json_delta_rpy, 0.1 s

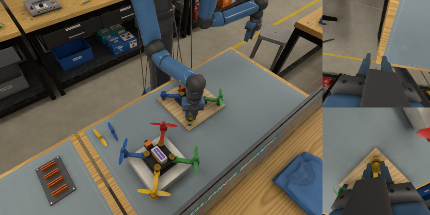R 525 -171 877, 0 0 -100, -41 -91 0, 26. L 190 480 910, 0 0 -100, 18 -98 0, 33. Base. Camera 1003 -582 1720, -55 29 -78, 47 89 0

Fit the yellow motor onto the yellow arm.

{"right": {"position": {"x": 0.4, "y": 0.8, "z": -1.2}, "grip": 0.00}}
